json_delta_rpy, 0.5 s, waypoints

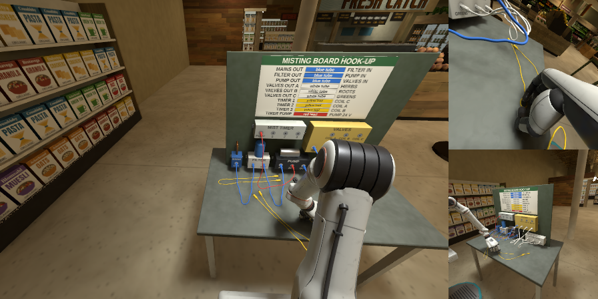R 516 -272 781, 14 -3 -99, -15 -99 1, 7, tips 24 46 155, 25 87 157, 9 61 105, -14 57 94, -30 55 85. Base. Camera 29 159 1584, 81 3 -59, 4 -100 0

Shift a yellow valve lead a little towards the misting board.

{"arm": {"position": {"x": 0.0, "y": 0.2, "z": -0.5}, "rotation": {"roll": 0.1, "pitch": 0.0, "yaw": 0.0}, "grip": 0.00, "thumb": {"thumb_x": 0.0, "thumb_y": 5.2, "thumb_z": 0.0}, "index": {"index_x": 0.9, "index_y": -8.9, "index_z": 0.2}, "middle": {"middle_x": -0.1, "middle_y": 0.2, "middle_z": 0.3}, "ring": {"ring_x": -0.1, "ring_y": 0.1, "ring_z": -0.1}, "little": {"little_x": 0.4, "little_y": 0.0, "little_z": 0.2}}}
